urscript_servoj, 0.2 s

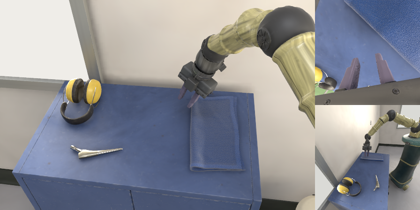R joints 17 62 1 71 28 39 39, 708 -125 95, 27 24 -93, -93 -19 -32, 31. Torso joints 827. Camera 110 374 811, 61 -39 -69, -58 -81 -5
servoj([0.3044, 1.0773, 0.0154, 1.2429, 0.4952, 0.6827, 0.6731])
rq_move(182)
set_torso([0.827])

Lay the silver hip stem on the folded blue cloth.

servoj([0.1868, 1.0732, -0.0332, 1.2505, 0.5208, 0.6662, 0.8428])
rq_move(175)
